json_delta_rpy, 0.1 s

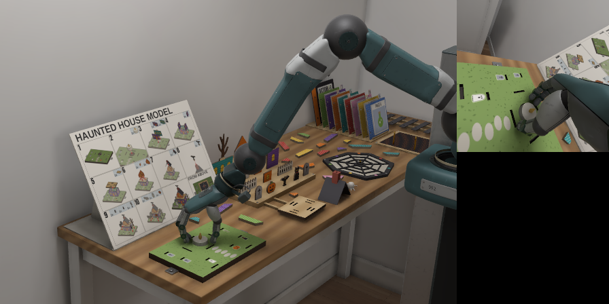R 408 -493 830, 0 0 -100, 55 -83 0, 47, tips 15 15 124, 21 79 125, 4 75 125. Base. Camera 1603 437 1620, -76 -54 -35, -59 81 3

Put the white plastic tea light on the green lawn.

{"arm": {"position": {"x": -0.1, "y": 0.2, "z": 11.6}, "grip": 0.48, "thumb": {"thumb_x": -0.2, "thumb_y": 2.6, "thumb_z": 0.0}, "index": {"index_x": 0.0, "index_y": -1.8, "index_z": 0.0}}}
